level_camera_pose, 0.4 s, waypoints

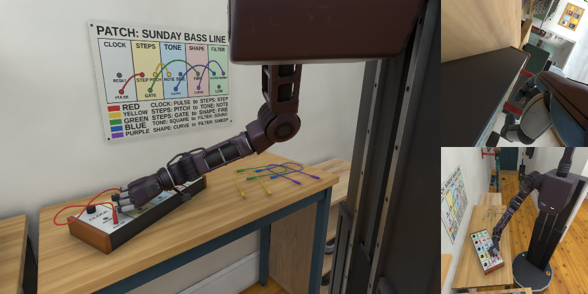R -264 319 576, -90 37 24, -26 0 -97, 13, tips 14 22 90, 15 57 91, 5 38 58, -8 35 51, -18 33 46. Base. Camera 378, 0 28 96, 100 2 0
R434580394410537524474500403013t500500500i500500500m500500500r500500500l500500500 B500500500

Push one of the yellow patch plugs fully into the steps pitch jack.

R444575392411538524474500403011t500501500m500499504r500499505l500501502
